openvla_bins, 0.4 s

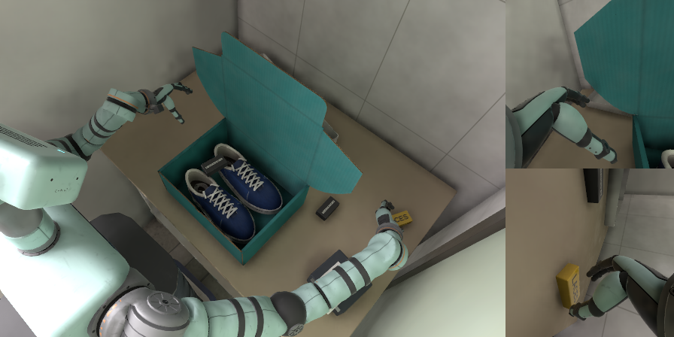R 413 148 1005, 72 13 69, -30 -83 46, 56, tips 13 5 105, 18 73 106, 4 74 105. L -197 -183 1005, 58 36 73, -14 93 -35, 81, tips 13 11 103, 18 -89 104, 4 -90 105. Base. Camera 990, 1 -49 -87

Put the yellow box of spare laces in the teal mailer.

127 126 130 128 127 126 177 128 128 128 128 128 128 128 128 128 128 128 128 128 128 128 255 128 128 128 128 128 128 128 128 128 128 128 128
